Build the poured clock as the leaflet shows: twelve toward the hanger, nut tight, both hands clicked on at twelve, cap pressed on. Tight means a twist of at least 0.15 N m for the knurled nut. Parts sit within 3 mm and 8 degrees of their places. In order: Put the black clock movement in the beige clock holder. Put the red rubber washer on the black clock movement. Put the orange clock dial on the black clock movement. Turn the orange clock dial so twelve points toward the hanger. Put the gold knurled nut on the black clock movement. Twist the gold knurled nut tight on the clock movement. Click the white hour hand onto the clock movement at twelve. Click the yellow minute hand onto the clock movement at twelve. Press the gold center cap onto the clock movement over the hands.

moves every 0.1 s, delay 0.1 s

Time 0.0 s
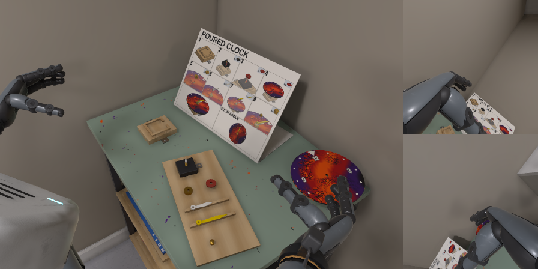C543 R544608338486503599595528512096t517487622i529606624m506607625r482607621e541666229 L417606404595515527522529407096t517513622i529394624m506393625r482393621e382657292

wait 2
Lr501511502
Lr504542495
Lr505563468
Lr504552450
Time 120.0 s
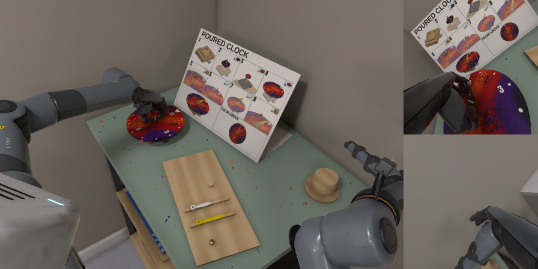C543 R580606354505515599597521492096t517487622i529606623m506607625r482607621e553655243 L457681468499600500426500433009t517472608i525437609m506456567r487458559e398609377

L501502502499529500500t501489495i499510495m500499498r500499499
L501502501499523499500
hold
L500502501499503500500
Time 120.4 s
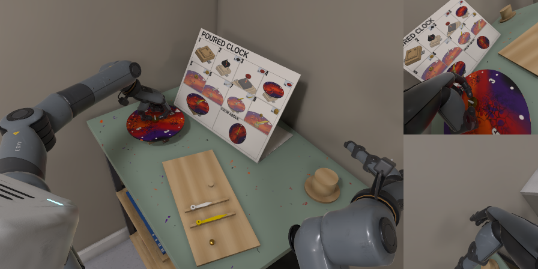C543 R580606354505515599597521492096t517487622i529606623m506607625r482607621e553655243 L458681468500600500406500465010t517472608i525437609m506455565r486457558e406617380

L499501502t502489495i499511495m500500499r500500499
hold
hold
hold
L498501502500497500500t501494498i499506498
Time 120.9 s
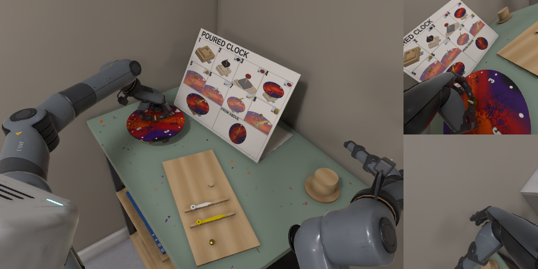C543 R580606354505515599597521492096t517487622i529606623m506607625r482607621e553655243 L458681468500600500406500466010t516472608i525437609m506455564r486457557e408617380

L498500502500492500500t500499500i500501500
L496500502500480501500t500501500i500499500
L496501501500469500500t500502500i500498500
L497501498500465500500t500503500i500497500
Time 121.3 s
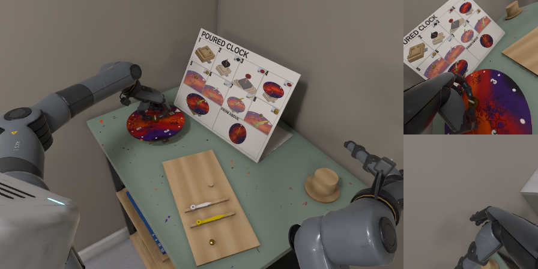C543 R580606354505515599597521492096t517487622i529606623m506607625r482607621e553655243 L457680469499600500412499453010t516472608i525437609m506455564r486457557e403615379

L498500497500466499500t500504500i500495500m500500501r500500501
L500500497501467499500t501504500i501494500m500501505r500501505
L501501497501465500500m500500506r500502506e492501495
L501501498500462500500m500500506r500502507e497515497
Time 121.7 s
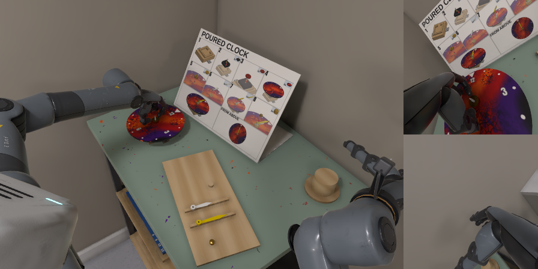C543 R579606354505515599597521492096t517487622i529606623m506607625r482607621e553655243 L456681468499600500446499416016t516476608i526432609m506455565r487458559e396607376

L499500498500459499500m500500506
L499499498501454500500r500500503
L500499498501449501500m500501503r500500502
L502500497501447501500m500500502
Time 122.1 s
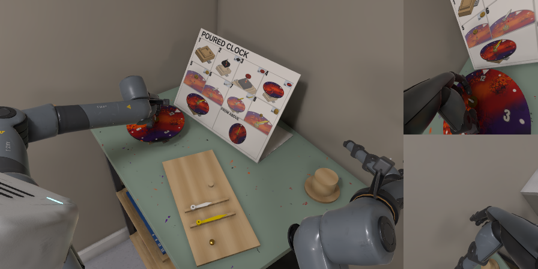C543 R579606354505515599597521492096t517487622i529606623m506607625r482607621e554655243 L456681467500600499504499400019t517478608i526429609m506456573r487460565e397614376

L503500497501446501500m500500501
L503500497500446501500e552520511
L503500497500449501500
L503499497500459501500
